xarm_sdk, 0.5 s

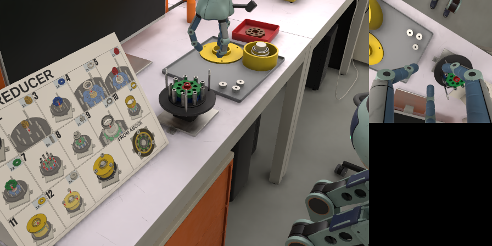R 442 70 170, 0 0 -100, 5 100 0, 55, tips 0 -36 146, 31 18 146, -30 17 146. Base. Camera -3 918 657, 42 -67 -61, -85 -53 0
arm.set_servo_cartesian([442.4, 69.7, 169.8, 179.9, 0.1, 176.9])
arm.set_gripper_position(328)
arm.move_thumb(0.0, -36.1, 146.0)
arm.move_index(30.9, 17.6, 145.7)
arm.move_middle(-30.0, 17.1, 145.7)
base.move(0.0, 0.0, 0.0)

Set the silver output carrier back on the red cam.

arm.set_servo_cartesian([426.1, -66.7, 155.8, 179.7, 0.1, 148.2])
arm.set_gripper_position(254)
arm.move_thumb(0.0, -31.4, 146.3)
arm.move_index(27.1, 15.7, 146.3)
arm.move_middle(-26.7, 15.1, 146.3)
base.move(-0.1, 0.0, 0.0)
